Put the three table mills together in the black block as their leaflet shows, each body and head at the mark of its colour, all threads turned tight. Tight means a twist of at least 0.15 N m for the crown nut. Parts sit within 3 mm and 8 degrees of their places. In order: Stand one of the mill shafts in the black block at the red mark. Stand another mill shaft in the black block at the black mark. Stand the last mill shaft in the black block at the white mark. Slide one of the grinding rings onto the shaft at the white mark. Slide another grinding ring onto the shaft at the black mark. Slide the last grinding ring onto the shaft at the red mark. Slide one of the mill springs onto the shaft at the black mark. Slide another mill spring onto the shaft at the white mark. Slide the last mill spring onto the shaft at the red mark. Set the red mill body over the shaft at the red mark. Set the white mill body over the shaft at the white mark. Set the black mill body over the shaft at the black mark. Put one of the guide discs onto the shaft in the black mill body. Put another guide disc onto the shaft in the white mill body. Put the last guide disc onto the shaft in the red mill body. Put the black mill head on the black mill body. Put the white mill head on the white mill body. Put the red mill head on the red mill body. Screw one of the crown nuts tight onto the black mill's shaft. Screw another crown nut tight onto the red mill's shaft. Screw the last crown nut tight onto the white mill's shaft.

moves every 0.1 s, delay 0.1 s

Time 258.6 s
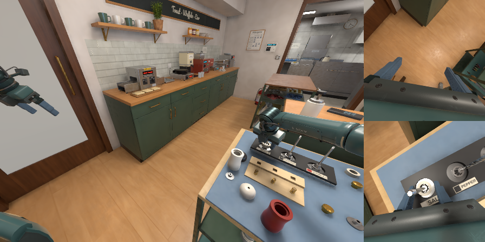C531 R609600365540588526553501415049e605535280 L354556365507593537598500481110e379520277

R496491497
R493482493
R490470486500501500500
R491461478
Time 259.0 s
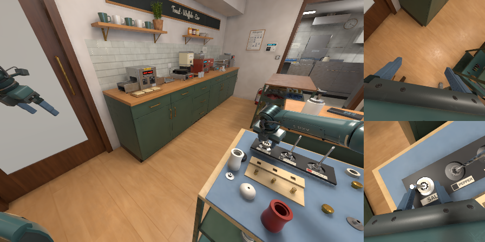C531 R607596364540588526553501415049e606533279 L354556365507593537598500481110e379520277

R499461468501502499500
R509467460501503498500
R519477456501504497500e527484464
R526486455501504496500e527490461
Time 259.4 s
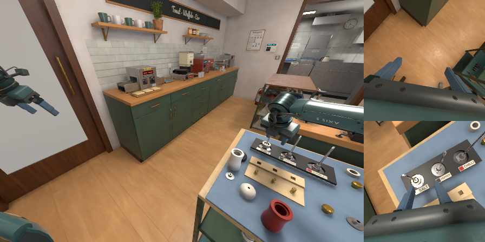C531 R606581352542587527550502414049e614524269 L354556365507593537598500481110e380520277

R531495455501504496500e528498457
R535500456501504497500e526504457
R538502458501504497500e523507456
R539503461501504496500
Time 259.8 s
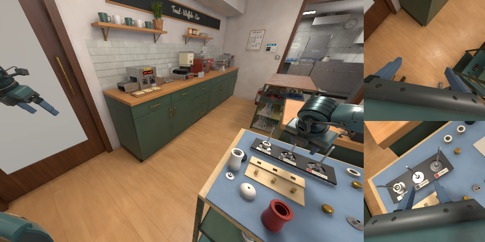C531 R619577333548584526546502411049e626522251 L354556365507593537598500481110e379520278

R542504464501505496500
R545504468501505496500
R549504476501505496500
R551504484501506496503
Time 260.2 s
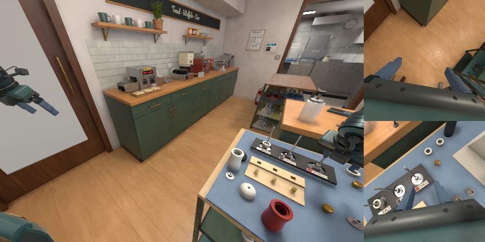C531 R637578317554580525540501408049e633527233 L354556365507593537598500481110e380520278

R553505495501506496500e502504491
R554506504501506496500
R554508509501508497500
R553513509500509498500
